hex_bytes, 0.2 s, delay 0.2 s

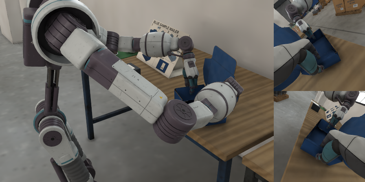R 338 891 1411, -1 100 6, -27 -6 96, 0, tips 22 44 152, 25 69 153, 9 56 76. L 277 867 1654, 4 100 -1, -26 2 97, 16, tips 22 -31 152, 23 -83 154, 9 -54 84. Base. Camera 1741, -1 47 88, 100 2 0

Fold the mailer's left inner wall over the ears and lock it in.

800800800800800800FFF8008008008008008008008008007FC81D8237318057E9E697F57F47FF801811800800800800800800800
